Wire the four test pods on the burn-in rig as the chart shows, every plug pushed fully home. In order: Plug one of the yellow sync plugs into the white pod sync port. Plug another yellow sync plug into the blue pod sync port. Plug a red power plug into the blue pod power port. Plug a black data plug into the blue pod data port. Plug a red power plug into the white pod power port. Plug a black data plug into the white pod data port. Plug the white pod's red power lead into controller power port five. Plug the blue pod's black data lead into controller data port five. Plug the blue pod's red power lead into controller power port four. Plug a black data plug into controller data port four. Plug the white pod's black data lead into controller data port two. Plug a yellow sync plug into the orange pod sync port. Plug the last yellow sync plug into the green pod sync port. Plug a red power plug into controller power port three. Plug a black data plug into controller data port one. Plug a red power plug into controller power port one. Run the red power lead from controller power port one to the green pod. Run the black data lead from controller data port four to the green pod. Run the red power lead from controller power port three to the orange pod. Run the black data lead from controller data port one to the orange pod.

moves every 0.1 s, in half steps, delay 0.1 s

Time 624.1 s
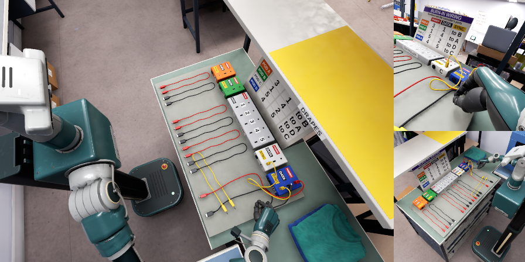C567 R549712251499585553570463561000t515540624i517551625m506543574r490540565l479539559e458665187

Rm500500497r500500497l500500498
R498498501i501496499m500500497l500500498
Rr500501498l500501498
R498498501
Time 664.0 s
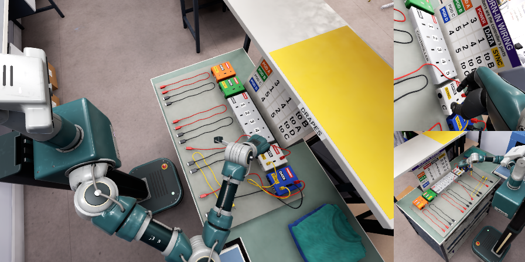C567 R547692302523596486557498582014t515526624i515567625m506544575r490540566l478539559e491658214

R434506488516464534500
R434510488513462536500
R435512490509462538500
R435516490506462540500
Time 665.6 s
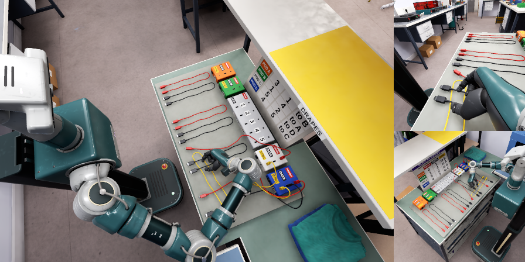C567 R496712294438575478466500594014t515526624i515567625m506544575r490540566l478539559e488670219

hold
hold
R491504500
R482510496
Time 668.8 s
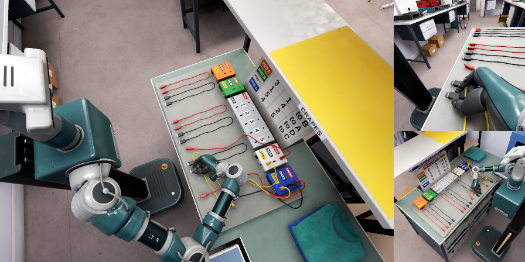C567 R485722291438575477465500594002t516536624i517562626m507544568r490540560l479540554e483673213

R500472500502506495500t501513496i501484495m500500497r500501497l500501498
R510456501503512489500t501508497i501489496m500500497l500501498
R519442501505520479500t501507498i501490497m500501498r500501499
R527434504506528474500i501491497
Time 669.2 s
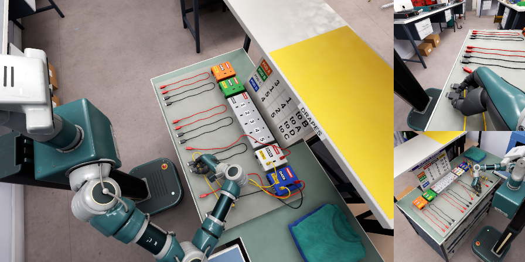C567 R487715291440578481471500596003t516534624i516561626m507544564r490542557l478542551e482670210

R534434504505534468500t501509498l501500500e486448449
R540438506506536465500m500500501e485446451
R548444508503536464500
R556452511500538463500
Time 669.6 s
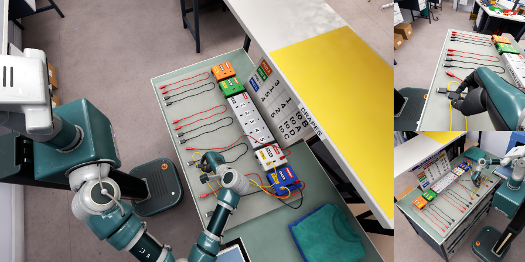C567 R496703292458591497494501600004t516534625i516561626m507545564r490542557l479542551e480660200

R563462511496538463500
R567466514493538463500
R569468515493538463500t501511497i502490497
R569470515492536461500t501512496i502488496m500500499
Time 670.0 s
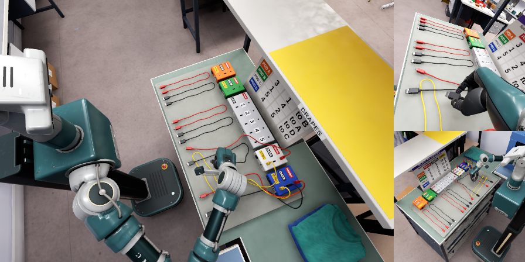C567 R511695294483599502522502598004t516534625i516561626m507545564r490542557l479542551e479655197

R569472515491536462500t501514496i502487496r500501499
R572476515490538465500t501515495i502485495
R577482520486538466500t501516494i502484494
R581490519480538468500t501517494i502483494
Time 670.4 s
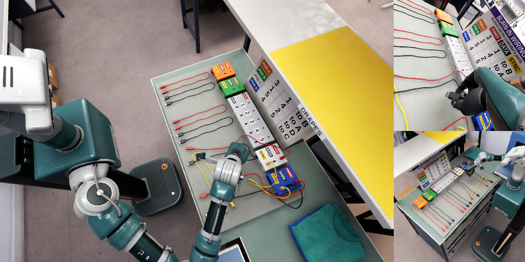C567 R527690297508600496547500588003t516535625i516561626m507545563r490543556l479542551e483654200

R587496521477538470500
R589502522475538470500
R589506522473538471500
R589508522471538472500
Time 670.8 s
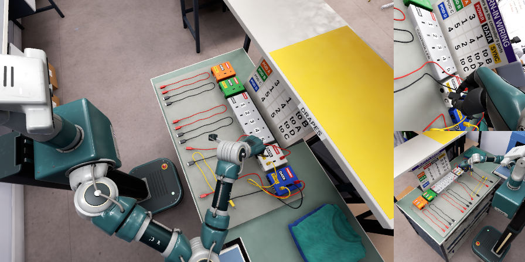C567 R546689301525594476569500573003t516535624i515561626m507545563r490543556l479542551e492657215

R588508520472538474500e538502595
R586510519472536474500e532500596
R575520512473534476500e523502588
R561534503475532479500e514508579
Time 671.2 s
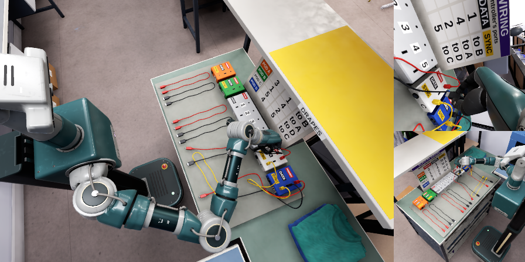C567 R565690304532582452585498553003t516535624i515561626m507545563r490543556l479542551e500658234

R543546490478526485500e505514559
R525554484482520487500e500518541
R511552483486514492500
R506542485491510496500t501512496i502488496m500501499l500500499
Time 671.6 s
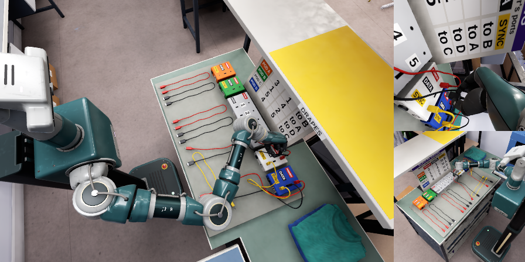C567 R573700301530570436593495537003t516535624i515561626m507545563r490543556l479542551e501661246

R501526490t499508498i501491498
R500514496m500500501l500500501
Rt500508498r500500501
hold
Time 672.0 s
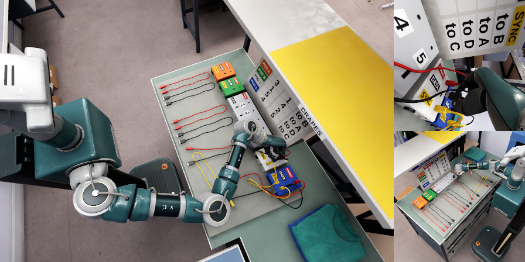C567 R574704299528568433594495535004t515534625i515561626m507545563r490543556l478542551e501663248

R496500502
hold
hold
R499506503496498500500
R499512503491498500500
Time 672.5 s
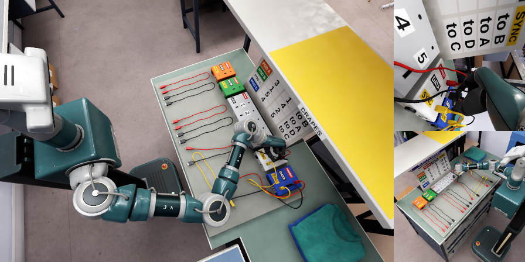C567 R574705299528568433594495535004t515534625i515561626m507545564r490543557l478542552e501663248

R499516503491498500500
R498514501495500498500
R498510501
R498508501
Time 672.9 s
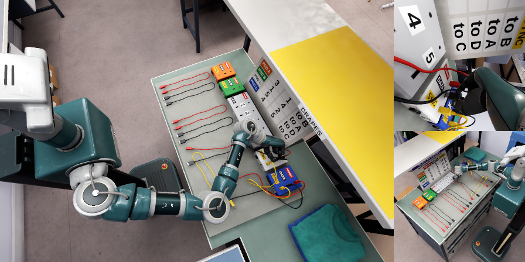C567 R575708299529565430593497536004t515534625i515561626m507545564r490543557l478542552e500664250

hold
Rt501510497i502489497
R497502499t502511497i502488496
Rt502513496i502486495l500500499
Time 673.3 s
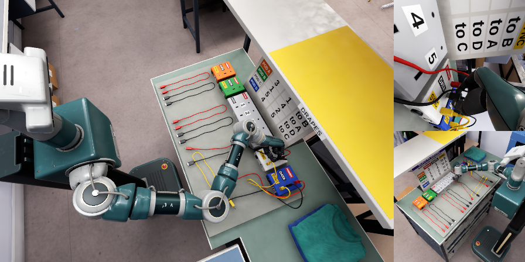C567 R575708299530565430593497536004t514534625i515561626m507545564r490543557l478542552e500665251

Rt503517495i503482494
R496504500t504525491i505475490
R495506498t504528488i505472487r499500499
R495510498500502500500t504528488m500500499
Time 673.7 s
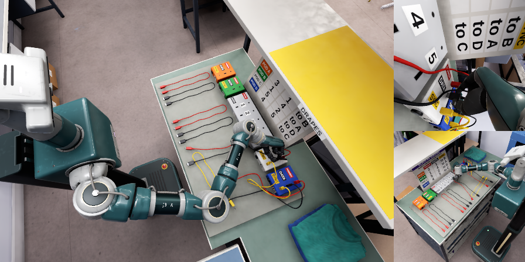C567 R575708299530565430593497536003t514535625i515561626m507545564r490543557l478542551e500665251

R495512496500504500500
R494514497i505471487
R494514497499502503500
R494512497499502503500
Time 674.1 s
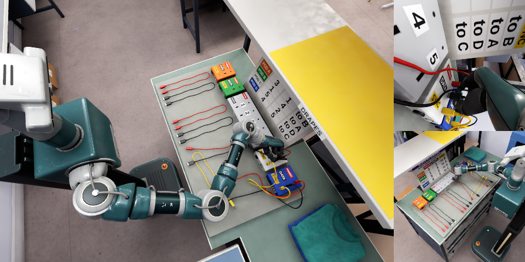C567 R574709299529564429594496535002t512536624i516562626m507545563r489543556l478542551e500665251

hold
hold
R494512494t507533484i507464482
R493514495499502503500t507534483i508463481
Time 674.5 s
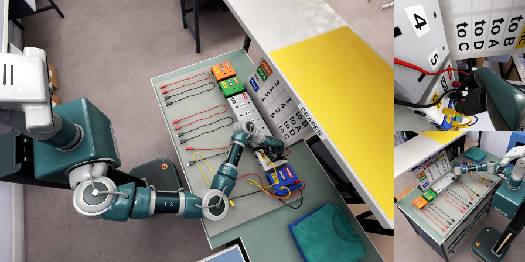C567 R574709299529565429594496534002t512536624i515562626m507545563r489543556l478542551e500665252

R492516493i508463480
R492518493499504503500i508462480
R491520491
R492520493
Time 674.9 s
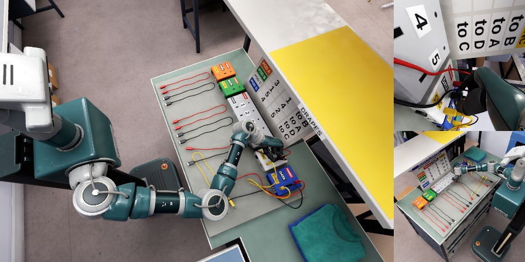C567 R574710299528565429594496533001t511538623i515562626m507545563r489543556l478542551e500666252

hold
hold
R495504498499502503500
R496498502t507525489i506469486m500500502r500500502l500499501
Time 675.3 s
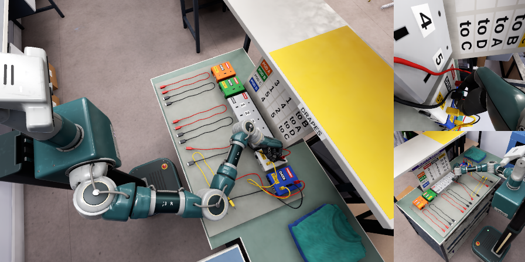C567 R574711299527565429594496533001t510538623i515563626m507545563r489543556l478542551e499666252

R499498503t505505498i502488496m500499504r501497504l501499503
Rt504492501i500501499m499499509r500498508l501497506
R496498500t504491501i500503499m499499506r500499507l501498507
Rt504492501i500504500m500500503r500500504
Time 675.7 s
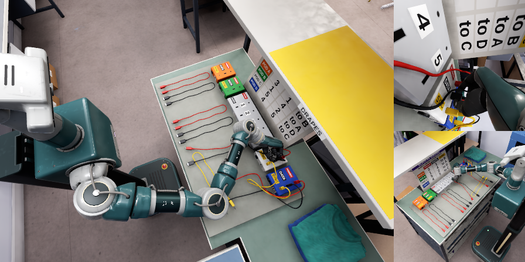C567 R574711299526565428595497532004t512534624i515563626m507543568r490540561l478540554e500666253

Rt501496500m500500502r500500502
Rm500500502
Rt499497500m500500502r500500501
Rt499496501m500500502
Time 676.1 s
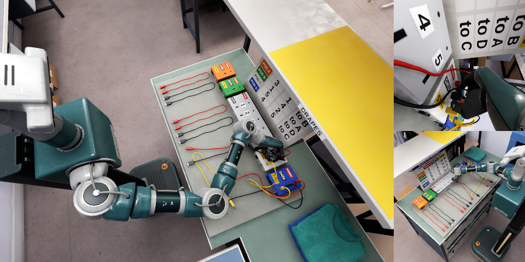C567 R574711299526565428595497532010t516530624i515566626m506543572r490540565l479539559e500666253

Ri499500499
Rt498496501
hold
R496494505i500500501
R492488511t498496501
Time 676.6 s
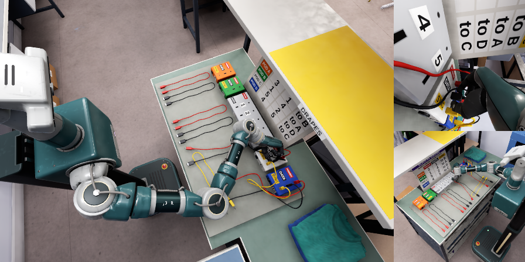C567 R574711299526565428595497532010t516529624i515566625m506543574r490540566l479539559e500666253

R485478519503498501500i500499500
R476468527505494502500
R462454526512488505500t500500499
R447446520519482510500t501502499e505484454
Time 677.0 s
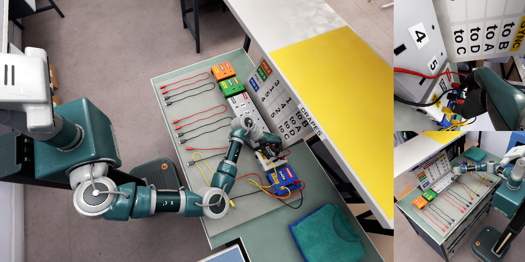C567 R571706304527567431594497534014t514526625i515565625m506543574r490540566l479539559e500665253

R435440510528478514500e501480431
R427442508533472519500e494486421
R423450505535470522500t500501500
R423464505534468525500
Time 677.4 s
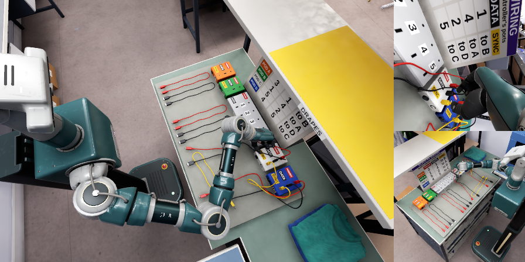C567 R558695307530582451587498550012t515527624i515565625m506543574r490540566l479539559e500662240

R424478507533468527500
R424490507532468530500
R423498505532470530500
R423500505531470531500
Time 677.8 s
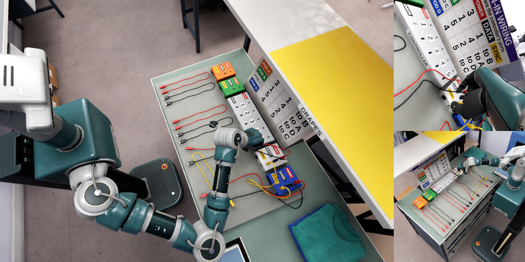C567 R542692309520595478574500568011t515528624i515565625m506543574r490540566l479539559e495662226

R424504507529468532500
R427508508526468536500
R428514510525470537500
R428516510523470538500
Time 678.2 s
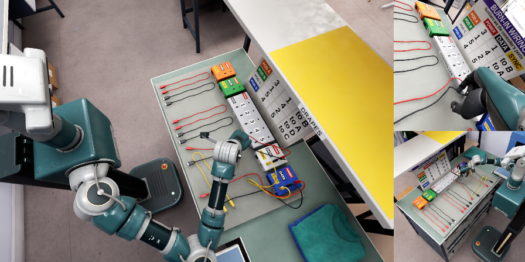C567 R527693311500600499557501582011t515528624i515565625m506543574r490540566l479539559e490664215

R428520510521468539500
R431522511519468540500
R432530510518470541500
R433536511515472540500
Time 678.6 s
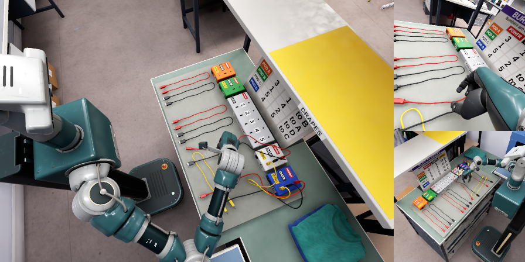C567 R511697313472595510538501593011t515528624i515565625m506543574r490540566l479539559e486666211

R436544512512474539500
R438550511510474535500
R444552510507476533500
R450548509505478529500
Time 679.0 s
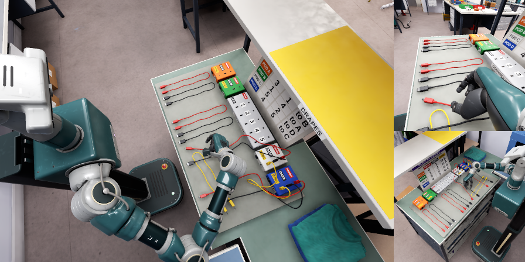C567 R497706315446583510519500598011t515528624i515565625m506543574r490540566l479539559e483673214

R464534508504484520500
R476522506503490514500
R486510503
R494504501
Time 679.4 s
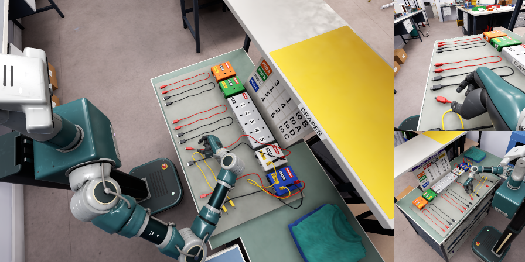C567 R490712316433574506509500600011t515528624i515565625m506543574r490540566l479539559e481679218

hold
hold
R492504502
R481510503
R468518504e492502490
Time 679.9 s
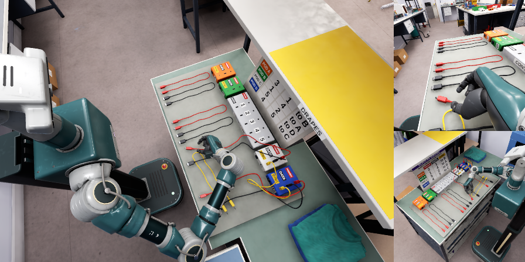C567 R490713316433574506509500600011t515528624i515565625m506543574r490540566l479539559e481680218

R459524504
R459528504
R463526504
R475522504
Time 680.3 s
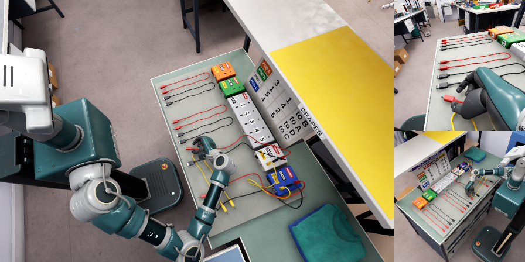C567 R483717317433574506509500600011t515528624i515565625m506543574r490540566l479539559e478681217

R483520502
R490516503
R494510501
hold
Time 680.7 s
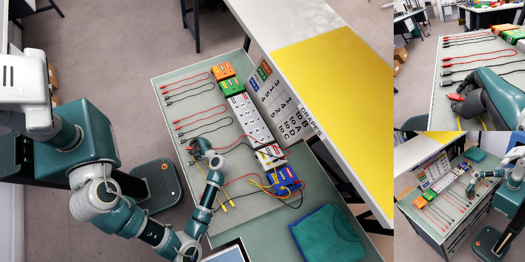C567 R479721317433574506509500600011t515528624i515565625m506543574r490540566l479539559e477683216

Rt499502500i500498500
Rt499504500i500496500
hold
Rt499505500i500495500
Rt499506500i501495500
Ri501495500
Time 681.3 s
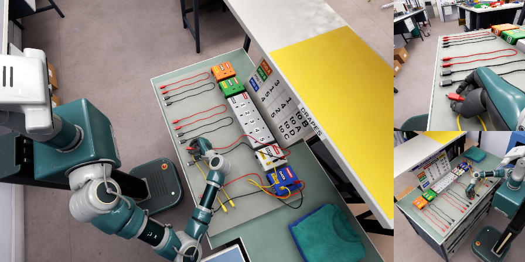C567 R479721317434574506509500600009t516529625i515562625m506543574r490540566l479539559e477683216

Rt499508499i501495500
Rt498509499i500495500
Rt498509499i500495500
Rt498507498i500496499
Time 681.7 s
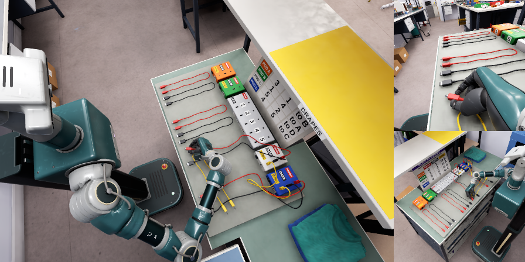C567 R479721317434574506509500600004t517531626i516557626m506543574r490540566l479539559e477683216

Rt499513496i502490496m500500498r500500498l500500498
Rt500519493i503485493m500500497r500500497l501500497
Rt500520493m500500497r500500497
Rt499521493i502485494m500500497r500500497l501501497
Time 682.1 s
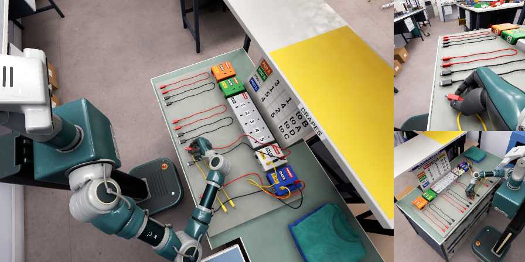C567 R479722317433574506509500600002t517532625i517555625m506543572r490540564l479539557e477683216

Rm500500497r500500497
Rm500500497r500500497l500500498
Rm500500497r500500497l500500498
hold
R496498502m500500497r500501497l500501498
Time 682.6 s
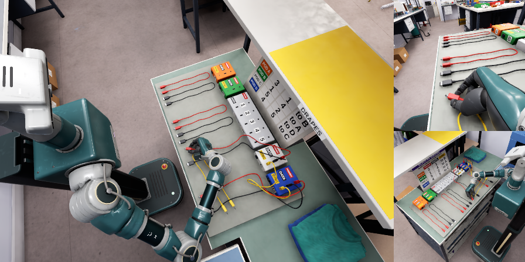C567 R479722317433574506509500600002t517532625i516555625m506544567r490540560l479540554e477683216

R496488502499502498500
R504468503498506492500
R514448504499510485500t501514496i502488496m500501498r500501499l500501499
R526432506496518475500t501510497i501492497
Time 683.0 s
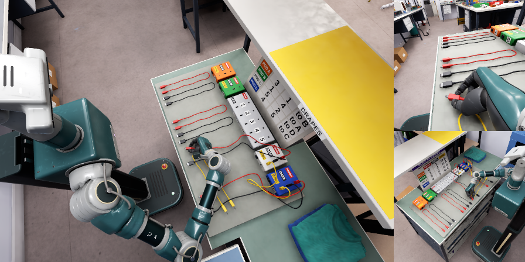C567 R479719318435576506511501599001t515533625i516556626m506544565r490541557l479541552e477682215

R536426508492524465500r499502500l500501500
R549426510490528460500
R560432513487530459500m500500501
R571442518482532459500i502489497
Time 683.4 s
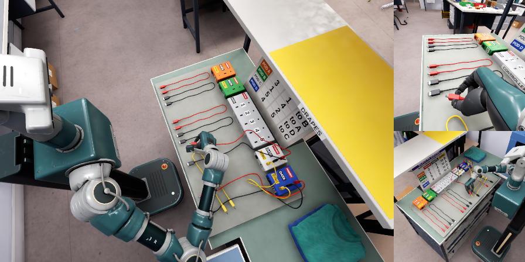C567 R488705319455589511526501596002t515533625i516557626m506545563r490543557l478542551e481674212

R580452522480532459500
R588458523478532460500t502512497i502488496m500500499
R591462521478532460500t502514496i502486495r500500499
R594466522476532461500t502515495i502485494
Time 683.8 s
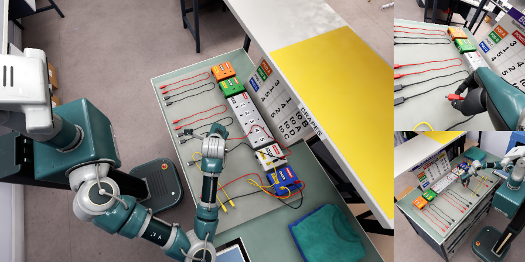C567 R506695323484599505548503588002t515533625i516556626m507545564r490543557l478542551e490668220

R596472525474530462500t502517495i503484494
R601482527472530465500t502519494i503483493
R608492527468530467500
R614500529465532469500e532466596
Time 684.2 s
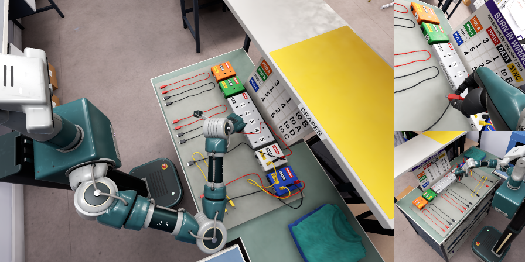C567 R528689327510599488567502575002t516534625i516556626m507545563r490543556l478542551e498663235

R617504530462532473500
R617508530462530473500
R614514529462530473500
R602522520465528474500
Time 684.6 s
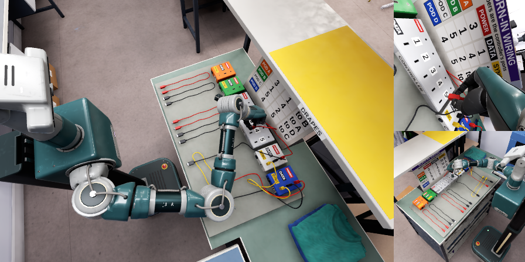C567 R553689332523589460582504557002t516534625i516556626m507545563r490543556l478542551e504656256

R583532510468524479500
R556546494473520483500
R535554485477516487500
R517556481485510493500
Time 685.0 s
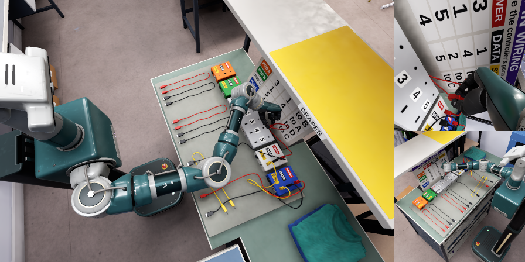C567 R571694333526573437592502540002t516534625i516556626m507545563r490543556l478542551e502653277

R507548483491506496500t503518494l500500499
R502532487495502498500t503516495i503485494
R499518494497500499500t503511497i502490496
Rt501509497i501492497l501500501
